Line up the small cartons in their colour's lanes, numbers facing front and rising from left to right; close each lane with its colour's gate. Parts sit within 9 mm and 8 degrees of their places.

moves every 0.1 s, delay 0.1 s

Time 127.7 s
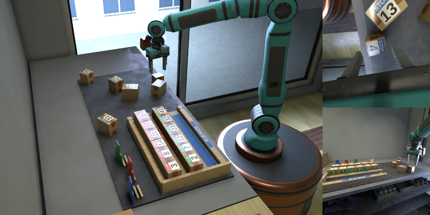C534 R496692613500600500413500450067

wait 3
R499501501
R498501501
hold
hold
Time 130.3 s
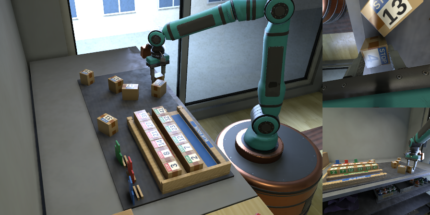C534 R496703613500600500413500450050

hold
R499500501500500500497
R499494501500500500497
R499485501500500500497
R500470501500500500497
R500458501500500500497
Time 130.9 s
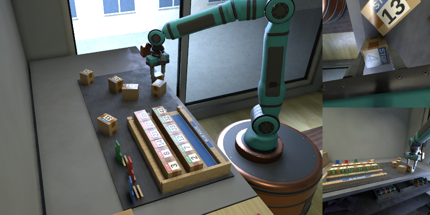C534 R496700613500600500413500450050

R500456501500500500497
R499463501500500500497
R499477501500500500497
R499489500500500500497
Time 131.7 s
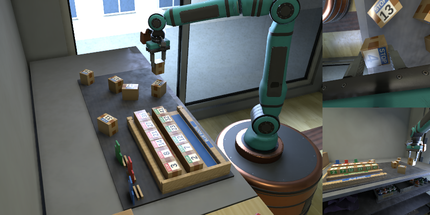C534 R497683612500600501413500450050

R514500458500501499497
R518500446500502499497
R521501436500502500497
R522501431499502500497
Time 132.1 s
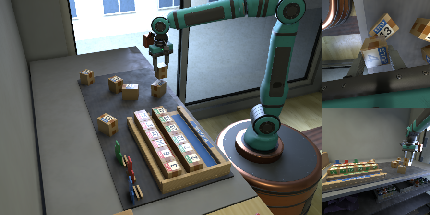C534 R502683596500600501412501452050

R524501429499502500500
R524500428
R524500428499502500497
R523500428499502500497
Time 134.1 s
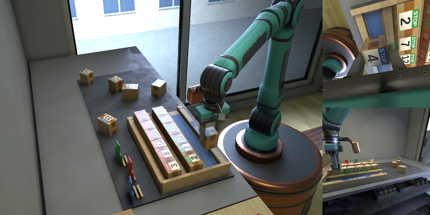C534 R544684467500600501407500463050

R504521483
R501517493
R500510499
hold
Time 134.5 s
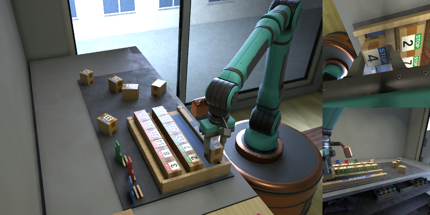C534 R546691461500600500407500464050

R499501501500500500497
R499500501500500500497
R499500501500500500497
R499500501500500500497
R499500501500500500497
R499500501500500500497
R499500501500500499497
R499500501500500499497
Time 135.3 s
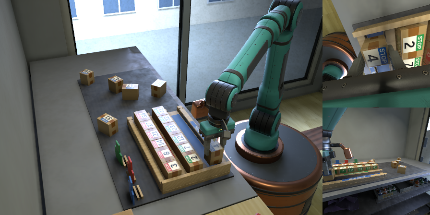C534 R546692461500600500407500464050

R499500501500500500497
R499500501500500500497
hold
R499504499
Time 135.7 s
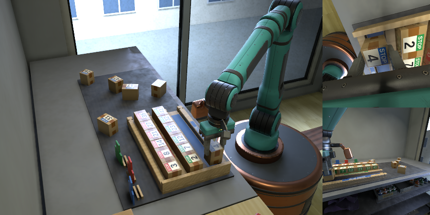C534 R546692461500600501407500464050

R499509498
R500515496
R501519495
R501517496
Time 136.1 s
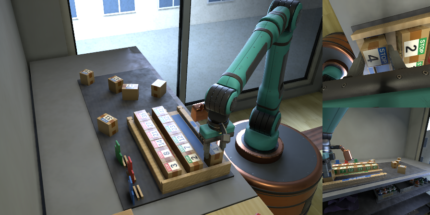C534 R546696460500600501407500464050

R501512497
R500505499499500500500
hold
hold
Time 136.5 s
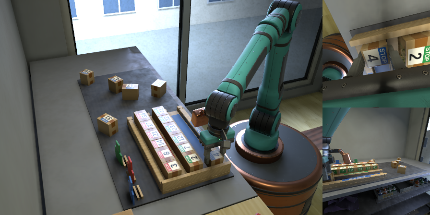C534 R547699459500600500407500464050

R499500501
hold
R499500501500500500517
hold
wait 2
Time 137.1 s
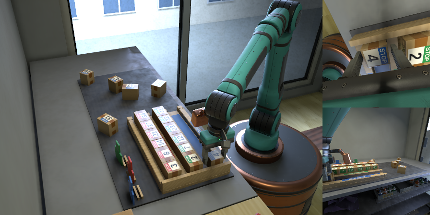C534 R547700459500600500407500464067

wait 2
R499496501
R499489501
R498481504500498500500
R497474510500496500500
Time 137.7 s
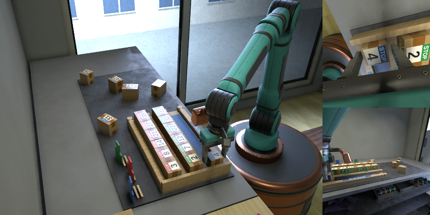C534 R547696459500600500407500463067

R493475520500491500500
R488483532500485500500
R482493546500478500500
R477498559500472500500
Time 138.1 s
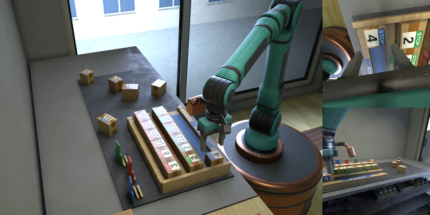C534 R543689469500600500415500448067

R474500567500468500500
R473500571500466500500
R473501572500466500500
R473501572500466501500
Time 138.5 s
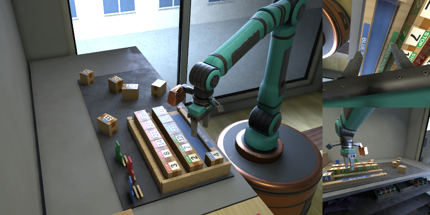C534 R534689494501600499443500418067

R472501572500466501500
R472501572501465501500
R472500573501465501500
R472501573501466501500
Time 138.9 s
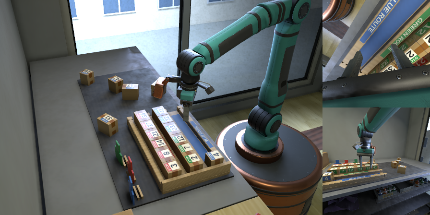C534 R525689520500600499484499401067

R472501573500466501500
R472501572500466501500
R472501572501465501500
R472501573501465501500
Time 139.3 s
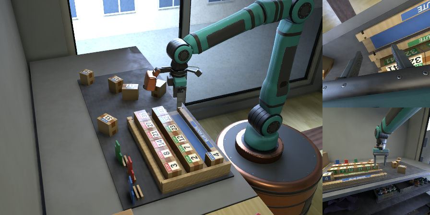C534 R515690546500600499527499404067

R472501573501465500500
R472501573501466500500
R472501571501467500500
R473501568501468501500
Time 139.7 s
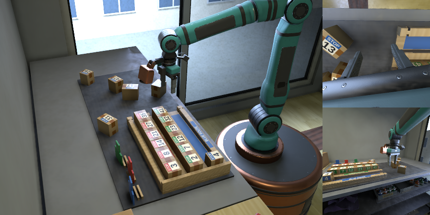C534 R506690572500600499565499424067

R476501560501471501500
R481502549501477500500
R486504535501484500500
R491508521501491500500
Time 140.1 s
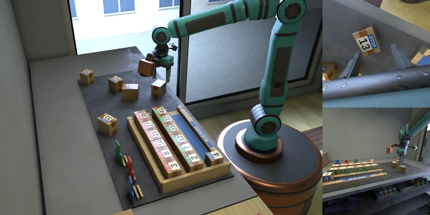C534 R499690590500600499586500448067

R495508511
R498505504500498500500
hold
R499501501500500500500
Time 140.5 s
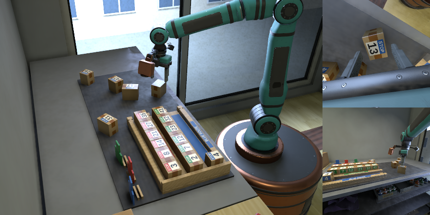C534 R498692593500600499588500452067

hold
hold
R499505500
R499511500
R498520500
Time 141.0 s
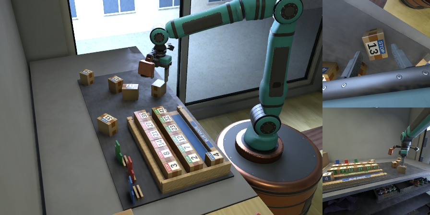C534 R498693593500600500587500451067

R498526501
R498525501
R499520501
R499511501501500500500
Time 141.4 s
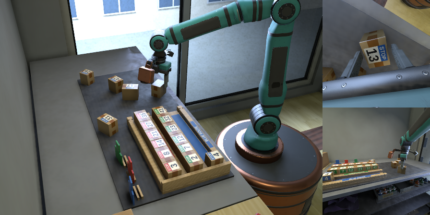C534 R498702593500600500587500451067

hold
hold
R499500501500500500481
hold
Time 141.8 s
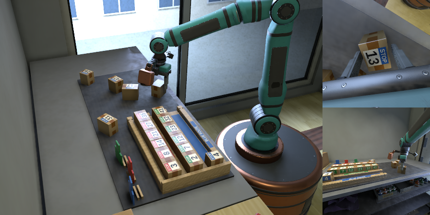C534 R498703593500600501587501451058

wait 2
R500501500
R500501500499500500497
hold
R499501501
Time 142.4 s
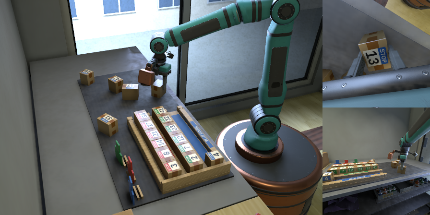C534 R498703593499600500587501451050

R499501501500500499500
hold
hold
R499494501500500500497
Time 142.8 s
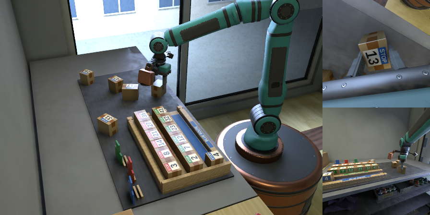C534 R498703593500600500587500451050

R500484500500500500497
R501467496500503500497
R504455489500506500497
R508451476500513500500
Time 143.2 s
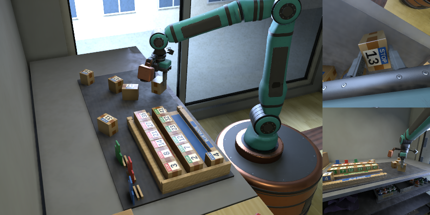C534 R498693591500600500586500449050

R513455462500521500500
R519469448499529500497
R523483437499535500497
R526494431499539500497
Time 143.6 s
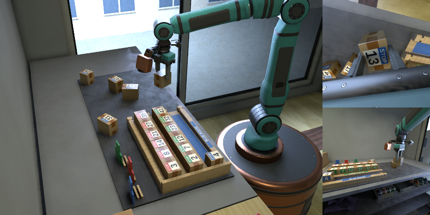C534 R504680573500600500565500424050

R526499428500540500497
R527501427500541500497
R527501427499540500497
R527502427499541500497
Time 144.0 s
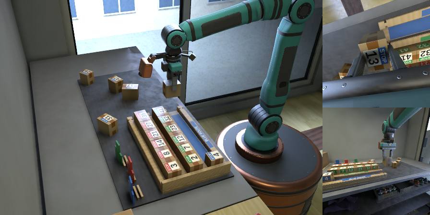C534 R514679547500600501518501402050

R526501427499541500497
R526501426499541500497
R526501426499540500497
R526501426499540499497
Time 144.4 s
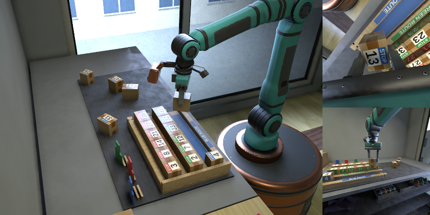C534 R524679520499600501467501406050

R526501427499540499497
R526501427499541499497
R526502428499540500497
R524506434499536500497
